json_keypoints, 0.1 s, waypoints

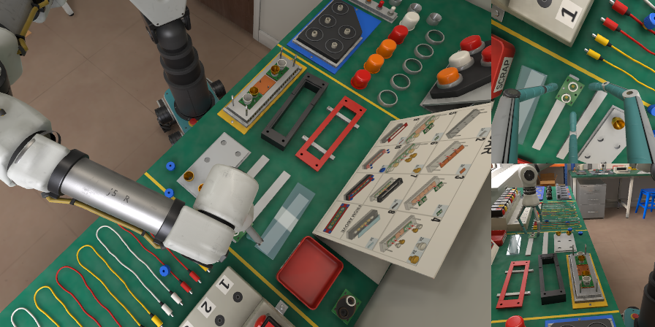R 660 -117 811, 0 0 -100, -95 -31 0, 73, tips 0 -43 200, 37 22 200, -37 22 199. Base. Camera 756 -139 1483, -31 17 -93, 50 87 -1
{"arm": {"points": [659.0, -117.6, 930.6, 704.0, -103.2, 810.8, 615.2, -131.6, 810.4], "thumb": [0.0, -43.0, 199.6], "index": [37.2, 21.5, 199.6], "middle": [-37.2, 21.6, 199.5]}, "base": [0.0, 0.0, 0.000]}

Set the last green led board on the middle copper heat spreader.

{"arm": {"points": [659.1, -117.6, 912.8, 699.6, -104.6, 793.0, 619.8, -130.2, 792.6], "thumb": [0.0, -37.8, 199.6], "index": [33.2, 18.5, 199.6], "middle": [-33.2, 18.6, 199.5]}}
